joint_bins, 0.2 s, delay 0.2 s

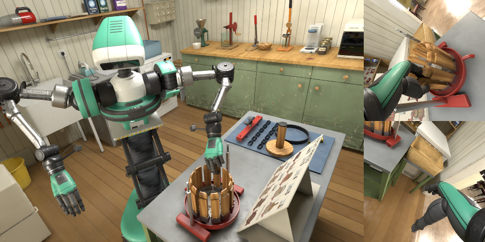R joints 25 116 -48 135 -119 20 -141, 367 -346 136, 0 -1 -100, 96 26 0, 96, tips 15 -12 123, 21 105 125, 4 106 125, -12 107 122, -28 104 102. L joints 102 71 -112 119 59 -37 10, 502 220 145, 25 17 -95, -67 74 -5, 9, tips 15 -34 124, 23 -58 126, 6 -59 125, -10 -43 56, -22 -42 51. Torso joints 258. Base. Camera 1110 -140 808, -81 30 -50, 41 91 -10

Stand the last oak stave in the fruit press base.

128 128 128 128 128 128 128 255 128 128 128 128 128 128 128 128 128 128 128 128 128 128 128 128 128 128 128 128 128 128 36 128 130 128 128 125 128 128 126 128 128 128 128 128 128 128 128 128 128 128
